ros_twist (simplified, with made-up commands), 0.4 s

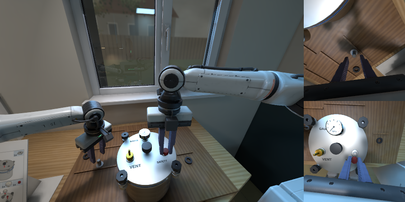R 421 -79 203, 0 0 -100, 0 -100 0, 21. L 514 220 84, 11 19 -98, -87 50 0, 40. Base. Camera 162 -8 514, 91 -7 -41, -8 -100 0

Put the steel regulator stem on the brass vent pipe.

right_twist: {linear: {x: 0.039, y: 0.000, z: -0.005}, angular: {x: 0.01, y: 0.00, z: 0.00}}
right_gripper: {position: 0.000}
left_twist: {linear: {x: 0.006, y: 0.010, z: -0.070}, angular: {x: 0.04, y: -0.03, z: -0.01}}
left_gripper: {position: 0.040}
cmd_vel: {linear: {x: 0.000, y: 0.000}, angular: {z: 0.000}}
